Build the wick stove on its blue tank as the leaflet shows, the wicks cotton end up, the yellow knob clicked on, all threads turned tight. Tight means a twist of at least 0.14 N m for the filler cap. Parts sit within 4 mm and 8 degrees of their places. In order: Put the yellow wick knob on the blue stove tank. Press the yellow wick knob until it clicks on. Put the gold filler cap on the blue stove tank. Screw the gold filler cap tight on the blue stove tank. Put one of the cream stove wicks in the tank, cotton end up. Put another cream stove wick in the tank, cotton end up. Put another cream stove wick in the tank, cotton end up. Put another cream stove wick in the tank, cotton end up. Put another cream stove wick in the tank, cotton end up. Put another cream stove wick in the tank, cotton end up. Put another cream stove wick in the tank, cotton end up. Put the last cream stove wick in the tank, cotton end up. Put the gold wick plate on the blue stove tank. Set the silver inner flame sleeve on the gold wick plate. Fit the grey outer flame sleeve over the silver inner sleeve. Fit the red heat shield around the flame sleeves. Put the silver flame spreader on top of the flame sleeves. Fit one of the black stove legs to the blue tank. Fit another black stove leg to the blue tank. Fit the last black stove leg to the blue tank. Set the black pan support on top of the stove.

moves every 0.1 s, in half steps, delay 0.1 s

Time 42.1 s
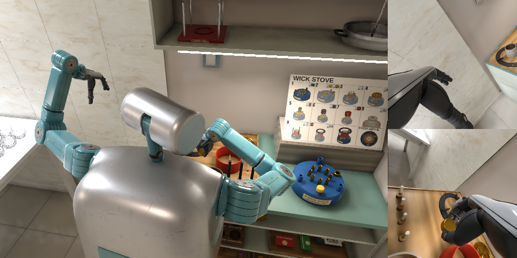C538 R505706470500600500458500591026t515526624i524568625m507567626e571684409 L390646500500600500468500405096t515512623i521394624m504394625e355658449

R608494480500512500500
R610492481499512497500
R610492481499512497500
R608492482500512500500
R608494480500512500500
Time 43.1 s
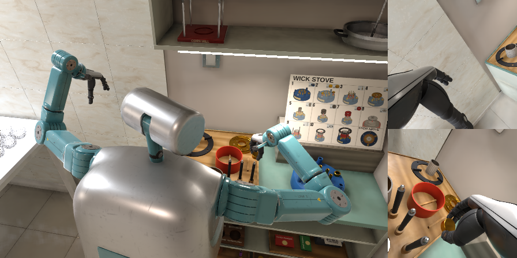C538 R563702460500600499479501598026t515526624i524568625m507567626e596672373 L390646500500600500468500405096t515512623i521394624m504394625e355658449

R610494481501512498500
R608494482500512500500
R608496480498512499500
R608496480498512499500
R608496480500512500500
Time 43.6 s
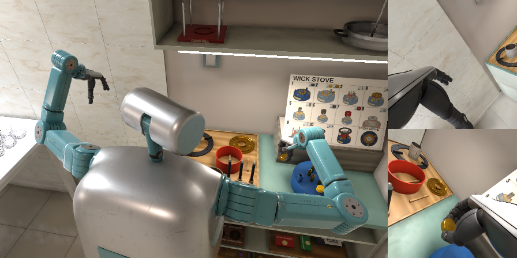C538 R595701455500600499491501600026t515526624i524568625m507567626e599664360 L390646500500600500468500405096t515512623i521394624m504394625e355658449

R608496480501514498500e503484491
R608498480501514498500e503488499
R610500481501512498500
R608504480500512500500
R608508482500512500500
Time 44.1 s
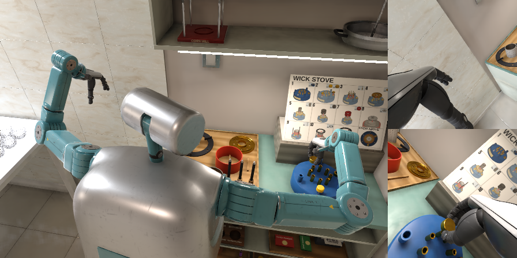C538 R622700450500600500501500600026t515526624i524568625m507567626e599662360 L390646500500600500468500405096t515512623i521394624m504394625e355658449

R603516483499512497500
R581528486499510497500
R554532489499508497500
R529522495
hold
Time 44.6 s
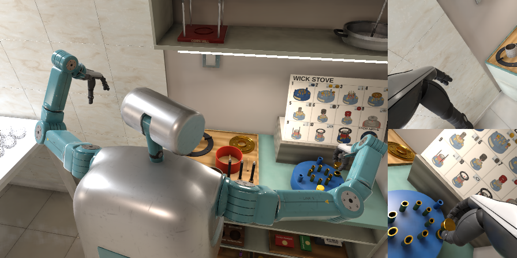C538 R646706446500600500511501599026t515526624i524568625m507567626e598665370 L390646500500600500468500405096t515512623i521394624m504394625e355658449

hold
hold
hold
R500506500
R500510500
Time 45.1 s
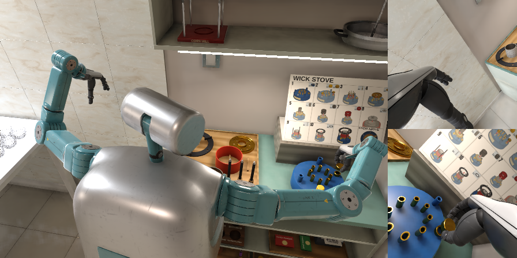C538 R646706446501600499511501599026t515526624i524568625m507567626e598665370 L390646500500600500468500405096t515512623i521394624m504394625e355658449

R500510500
R500510500
R500512500
R500512500
R500512500
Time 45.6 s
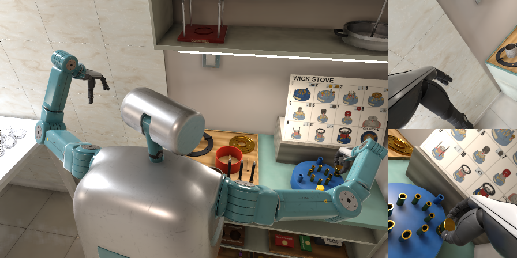C538 R646710446501600499511501599026t515526624i524568625m507567626e598666370 L390646500500600500468500405096t515512623i521394624m504394625e355658449

R498510499
R500510500
R500510500
R500512500
R500510500
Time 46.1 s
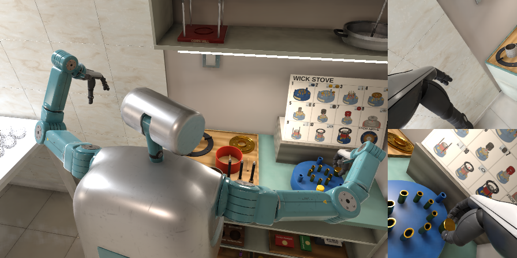C538 R646712446501600499511501599026t515526624i524568625m507567626e598667370 L390646500500600500468500405096t515512623i521394624m504394625e355658449

R500510500
R500508500
hold
hold
R500502500501516503500
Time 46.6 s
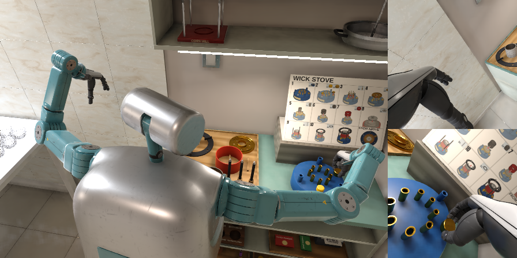C538 R646714446501600500511500599026t515526624i524567625m507567625e598668370 L390646500500600500468500405096t515512623i521394624m504394625e355658449

R500502500501534503500
R500502500500556500500
R498502499500574500500
R498502499500584500500
R498502499499590502500
